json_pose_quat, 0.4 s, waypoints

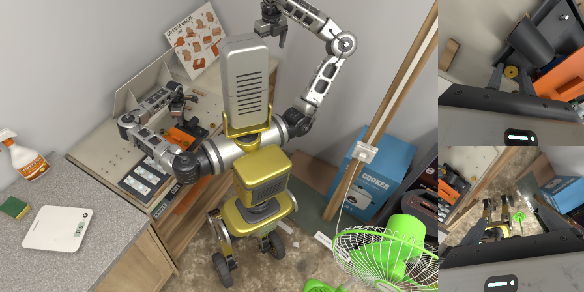R 317 -250 438, 0 0 -100, 0 -100 0, 110. L 488 111 57, 0 0 -100, -85 52 0, 32. Base. Camera -504 320 1088, 58 -23 -78, -43 -90 -6
{"right": {"position": [0.317, -0.250, 0.438], "rotation": [0.000, -1.000, 0.000, 0.000], "gripper": 0.110}, "left": {"position": [0.488, 0.111, 0.057], "rotation": [0.000, -0.489, 0.872, -0.003], "gripper": 0.032}, "base": [0.000, 0.000, 0.000]}

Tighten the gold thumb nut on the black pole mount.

{"right": {"position": [0.316, -0.250, 0.438]}, "left": {"rotation": [0.001, -0.841, 0.541, -0.001]}}
